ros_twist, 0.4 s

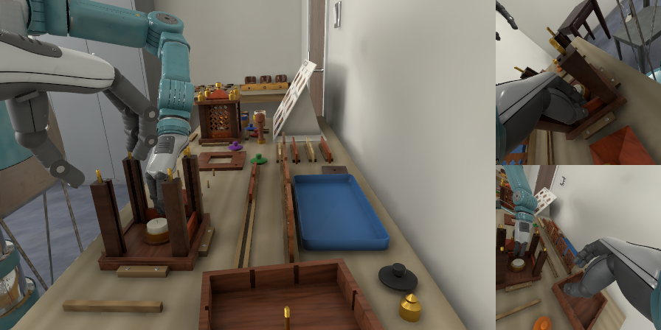R 422 -206 1058, 2 36 -93, 74 62 26, 47, tips 15 16 124, 24 78 126, 6 78 126. L 373 59 869, -1 0 -100, -2 100 0, 1, tips 15 -37 124, 25 -53 126, 7 -54 125. Base. Camera 590 -494 1153, -9 94 -34, 100 8 -5

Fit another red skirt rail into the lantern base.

right_twist: {linear: {x: 0.000, y: 0.000, z: 0.000}, angular: {x: 0.00, y: 0.00, z: 0.00}}
right_gripper: {position: 0.047}
right_thumb: {thumb_x: 0.000, thumb_y: 0.000, thumb_z: 0.000}
right_index: {index_x: 0.000, index_y: 0.000, index_z: 0.000}
right_middle: {middle_x: 0.000, middle_y: 0.000, middle_z: 0.000}
left_twist: {linear: {x: 0.001, y: 0.000, z: -0.014}, angular: {x: 0.00, y: 0.00, z: 0.00}}
left_gripper: {position: 0.000}
left_thumb: {thumb_x: -0.001, thumb_y: 0.009, thumb_z: 0.004}
left_index: {index_x: 0.002, index_y: -0.005, index_z: 0.004}
left_middle: {middle_x: 0.000, middle_y: -0.003, middle_z: 0.002}
cmd_vel: {linear: {x: 0.000, y: 0.000}, angular: {z: 0.000}}
